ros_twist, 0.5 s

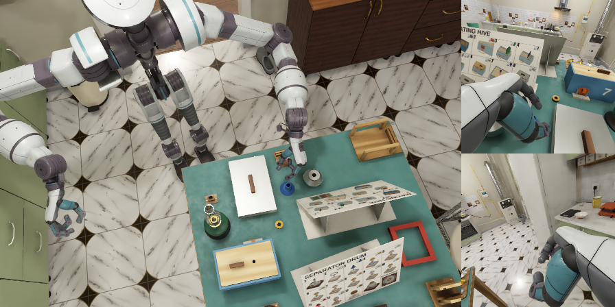R 509 -551 338, 65 30 -70, 41 -91 0, 11, tips 24 36 133, 26 81 136, 9 54 93. L 657 304 135, 9 -61 -79, -99 -16 1, 14, tips 29 -31 154, 30 -88 156, 7 -43 95. Base. Camera 1079 -92 1661, -37 14 -92, 48 87 -7

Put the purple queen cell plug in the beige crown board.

right_twist: {linear: {x: 0.000, y: 0.000, z: 0.000}, angular: {x: 0.00, y: 0.00, z: 0.00}}
right_gripper: {position: 0.011}
right_thumb: {thumb_x: 0.000, thumb_y: 0.000, thumb_z: 0.000}
right_index: {index_x: 0.000, index_y: 0.000, index_z: 0.000}
right_middle: {middle_x: 0.000, middle_y: 0.000, middle_z: 0.000}
left_twist: {linear: {x: -0.133, y: 0.175, z: -0.049}, angular: {x: -0.02, y: -0.08, z: 0.15}}
left_gripper: {position: 0.014}
left_thumb: {thumb_x: 0.000, thumb_y: 0.000, thumb_z: 0.000}
left_index: {index_x: 0.000, index_y: 0.000, index_z: 0.000}
left_middle: {middle_x: 0.000, middle_y: 0.000, middle_z: 0.000}
cmd_vel: {linear: {x: 0.000, y: 0.000}, angular: {z: 0.000}}
